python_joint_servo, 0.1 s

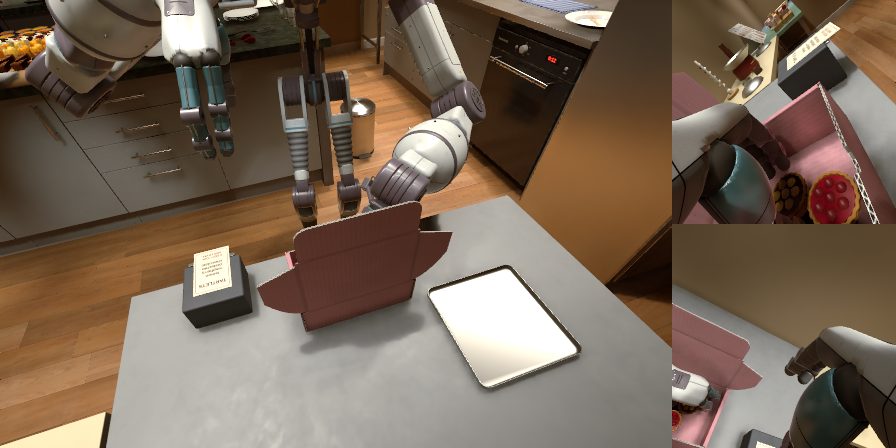R joints 82 43 -43 121 50 -105 53, 674 -165 389, 0 0 -100, 100 1 0, 119, tips 21 -14 152, 30 130 154, 6 130 155. L joints 58 23 -45 87 58 -56 -35, 766 -28 35, 20 -10 -98, -36 92 -16, 57, tips 22 -19 153, 30 -96 155, 6 -97 154. Torso joints 497. Base. Camera 1130 -43 610, -69 5 -72, 13 99 -6
right.servo_j([1.434, 0.744, -0.742, 2.119, 0.864, -1.828, 0.926])
right.gripper.move(0.119)
right.move_thumb(0.021, -0.014, 0.152)
right.move_index(0.030, 0.130, 0.154)
right.move_middle(0.006, 0.130, 0.155)
left.servo_j([1.019, 0.394, -0.785, 1.520, 1.016, -0.982, -0.609])
left.gripper.move(0.057)
left.move_thumb(0.022, -0.019, 0.153)
left.move_index(0.030, -0.096, 0.155)
left.move_middle(0.006, -0.097, 0.154)
torso.move(0.497)
base.move(0.000, 0.000, 0.000)

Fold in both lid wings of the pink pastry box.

right.servo_j([1.427, 0.753, -0.740, 2.101, 0.892, -1.764, 0.823])
right.gripper.move(0.110)
right.move_thumb(0.021, -0.005, 0.153)
right.move_index(0.030, 0.121, 0.155)
right.move_middle(0.006, 0.122, 0.154)
left.servo_j([1.040, 0.417, -0.777, 1.574, 1.036, -1.029, -0.592])
left.gripper.move(0.056)
left.move_thumb(0.022, -0.020, 0.153)
left.move_middle(0.006, -0.096, 0.154)
